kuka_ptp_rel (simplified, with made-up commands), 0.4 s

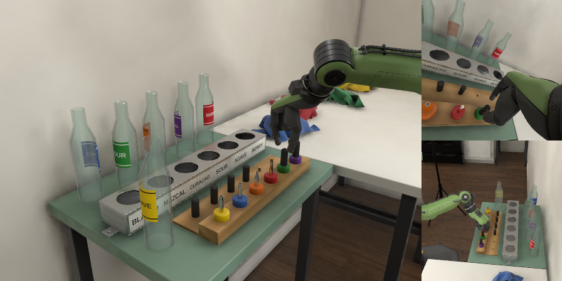R joints -15 33 115 -78 62, 390 -370 917, 0 0 -100, 68 -73 0, 19, tips 15 23 124, 16 69 126, 7 44 65, -10 42 58. Torso joints 844. Base. Camera 330 396 1237, 27 -88 -38, -96 -29 -1

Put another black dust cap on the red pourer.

PTP_REL {A1 7.68, A2 -4.96, A3 -4.23, A4 0.78, A5 -10.64}
GRIP(26.2)
SET_thumb({thumb_x -0.2, thumb_y 1.7, thumb_z 0.0})
SET_middle({middle_x -1.0, middle_y 0.5, middle_z 4.6})
SET_ring({ring_x 0.1, ring_y -1.2, ring_z 4.3})
